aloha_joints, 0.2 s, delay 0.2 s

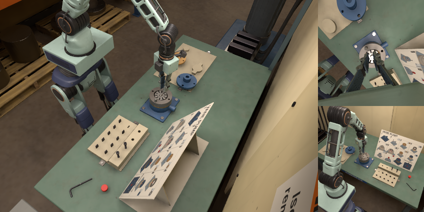R joints -2 27 8 113 -5 40 -59, 471 63 127, 1 1 -100, 95 -32 0, 16. Torso joints 439. Base. Camera 809 -616 924, -29 55 -78, 86 51 4
[-0.028, 0.472, 0.134, 1.978, -0.087, 0.690, -1.034, 0.12, 0.439, 0.000, 0.000, 0.000]

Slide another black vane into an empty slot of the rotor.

[0.154, 0.377, 0.151, 2.107, -0.083, 0.663, -1.298, 0.12, 0.439, 0.000, 0.000, 0.000]
